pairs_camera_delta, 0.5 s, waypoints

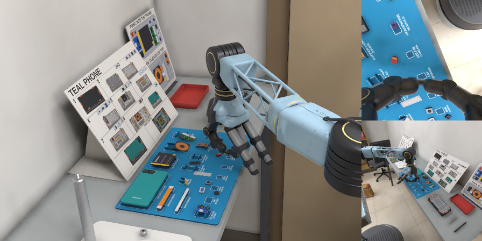R 129 91 1361, 5 88 46, 68 31 -66, 7, tips 0 -17 158, 30 122 159, 0 13 160, -30 122 159. Camera 759, -7 -88 -46

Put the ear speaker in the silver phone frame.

position x=+45 y=-109 z=+67 rotation rx=+0.1 ry=-9.3 rz=-1.5 grip=-3 thumb thumb_x=+0 thumb_y=+1 thumb_z=-1 middle middle_x=+0 middle_y=-2 middle_z=-1
